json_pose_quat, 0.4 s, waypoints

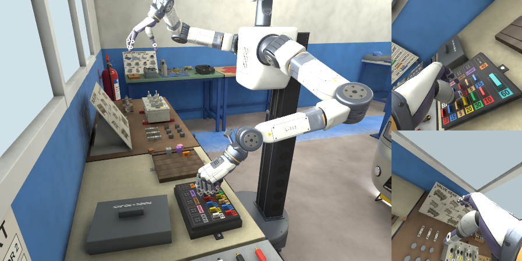R 596 -63 1261, 0 0 -100, 100 0 0, 96, tips 15 -12 123, 21 106 124, 4 106 125, -13 107 122, -28 104 102. L 424 521 864, 8 2 -100, -99 -11 -8, 9, tips 16 -32 123, 15 -66 125, 7 -45 62, -10 -43 56, -22 -42 51. Base. Camera 579 1133 1352, -17 -90 -39, -98 19 0
{"right": {"position": [0.596, -0.063, 1.261], "rotation": [0.000, -0.707, -0.707, 0.000], "gripper": 0.096, "thumb": [0.015, -0.012, 0.123], "index": [0.021, 0.106, 0.124], "middle": [0.004, 0.106, 0.125], "ring": [-0.013, 0.107, 0.122], "little": [-0.028, 0.104, 0.102]}, "left": {"position": [0.424, 0.521, 0.864], "rotation": [0.032, -0.744, 0.666, -0.024], "gripper": 0.009, "thumb": [0.016, -0.032, 0.123], "index": [0.015, -0.066, 0.125], "middle": [0.007, -0.045, 0.062], "ring": [-0.010, -0.043, 0.056], "little": [-0.022, -0.042, 0.051]}, "base": [0.000, 0.000, 0.000]}

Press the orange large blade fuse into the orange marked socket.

{"right": {"position": [0.595, -0.063, 1.261]}, "left": {"position": [0.427, 0.468, 0.898], "rotation": [0.028, -0.743, 0.669, -0.019], "gripper": 0.018, "thumb": [0.016, -0.023, 0.124], "index": [0.015, -0.070, 0.125], "middle": [0.006, -0.043, 0.073], "ring": [-0.010, -0.039, 0.062], "little": [-0.022, -0.039, 0.055]}}
